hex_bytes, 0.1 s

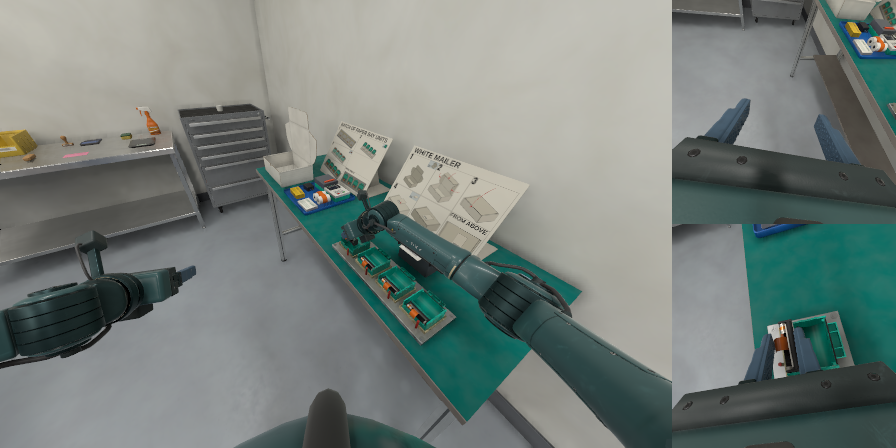R 43 462 578, -36 73 58, 85 0 53, 26. L -347 354 307, -18 58 80, 98 1 22, 83. Base. Camera 546, 0 59 81, 100 0 0

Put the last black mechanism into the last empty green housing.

7CE80683C800800800DC18008008008008008003EC800800800
